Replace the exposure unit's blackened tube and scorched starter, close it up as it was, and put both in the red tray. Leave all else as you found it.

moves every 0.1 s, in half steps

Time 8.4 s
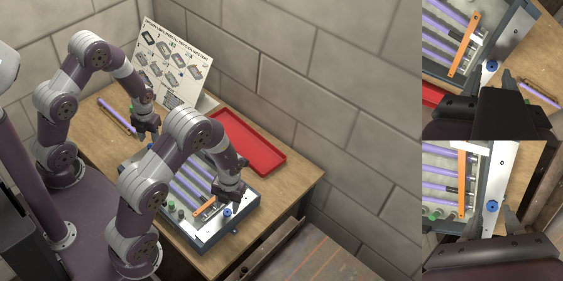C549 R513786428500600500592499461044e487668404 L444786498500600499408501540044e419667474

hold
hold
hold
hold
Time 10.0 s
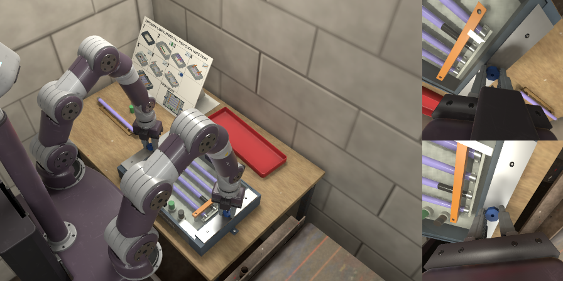C549 R513795428500600500598500481027e491674407 L444795498500600500402500521027e424674478

R500500500500390500500 L499498497500388500500
R500500500500384500500 L501498498500382500500
R500500500500384500500 L501498498500384500500
R500500500500384500500 L501498498500384500500
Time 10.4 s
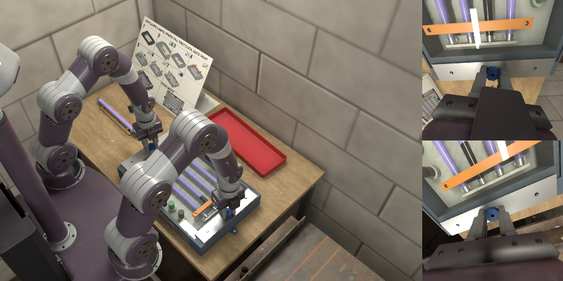C549 R513795428501600500580499559027e490675407 L444795498500600500419500442027e423674478

R500500500500382500500 L501498498500384500500
R500500500500382500500 L501498498500384500500
R500500500500382500500 L501498498500382500500
R500500500500384500500 L503498499500382500500
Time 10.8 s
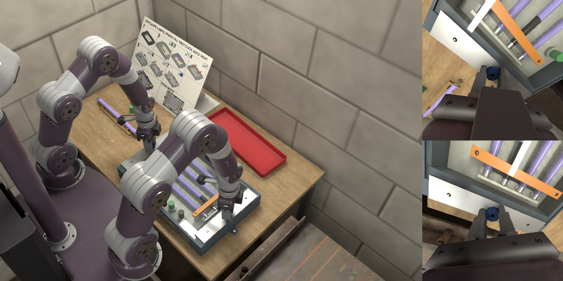C549 R513795428501600500520500598027e490675407 L444795498500600500478500402027e423674478

R500500500500384500500 L503498499500382500500
R500500500500384500500 L503498499500384500500
R500500500500382500500 L503498499500384500500
R500500500500382500500 L503498499500382500500
